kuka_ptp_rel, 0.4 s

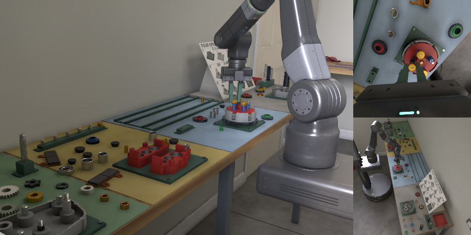R joints 25 30 99 0 50 27, 412 -237 952, 0 0 -100, -79 -61 0, 19. Torso joints 465. Base. Camera -184 1099 1283, 52 -81 -27, -84 -55 3

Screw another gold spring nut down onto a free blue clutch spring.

PTP_REL {A1 -0.23, A2 -0.11, A3 0.32, A4 -0.57, A5 -0.46, A6 51.70}
GRIP(0.0)
